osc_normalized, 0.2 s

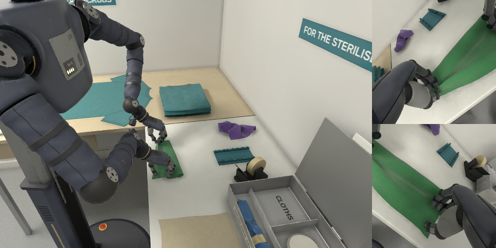R 336 76 867, 1 0 -100, 93 36 1, 33, tips 15 24 124, 21 73 125, 4 73 125, -12 68 122, -28 70 109. L 289 272 876, 0 1 -100, -100 -9 0, 1, tips 16 -40 123, 21 -56 124, 4 -58 125, -13 -53 122, -28 -55 109. Base. Camera 496 -663 1611, -6 83 -56, 100 6 -1

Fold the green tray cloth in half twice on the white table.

[0.000, 0.000, 0.015, 0.000, 0.000, 0.000, 0.20, -0.001, -0.035, 0.000, 0.000, 0.017, 0.000, 0.000, 0.014, -0.003, 0.000, 0.050, 0.000, 0.000, 0.048, 0.000, -0.001, 0.004, 0.049, 0.000, 0.000, 0.000, 1.00, 0.000, 0.000, 0.000, 0.000, 0.000, 0.000, 0.000, 0.000, 0.000, 0.000, 0.000, 0.000, 0.000, 0.000, 0.000, 0.000, 0.000, 0.000]
